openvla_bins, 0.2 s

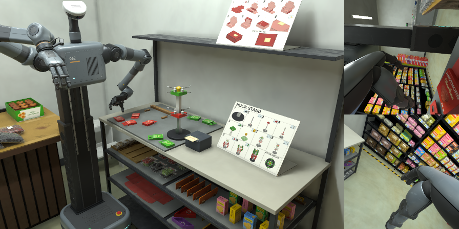R -461 -130 1177, 1 94 35, 67 25 -69, 96, tips 17 -13 122, 29 106 123, 6 107 125, -18 107 121. L -403 -40 2095, 19 79 -59, 78 24 58, 51, tips 17 -1 124, 28 -92 125, 6 -44 75, -13 -41 66. Base. Camera 806, -1 -94 -35

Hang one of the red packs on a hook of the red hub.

128 128 128 128 128 128 255 128 128 128 128 128 128 128 128 128 128 128 128 131 140 152 165 123 97 134 128 128 128 128 128 128 128 128 128 128 128 128 128 128 128
